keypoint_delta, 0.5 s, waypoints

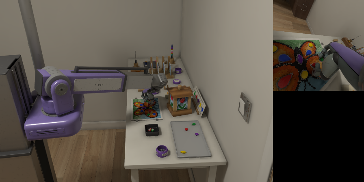R 37 877 1473, 0 100 -1, -63 1 77, 6, tips 17 30 104, 18 66 105, 7 36 86, -9 31 78, -18 32 70. Camera 887, -2 47 88, 100 4 0

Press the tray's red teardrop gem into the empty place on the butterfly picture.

R482433482497500503503500496t500499500i500501500m500500501r500501499l500500501
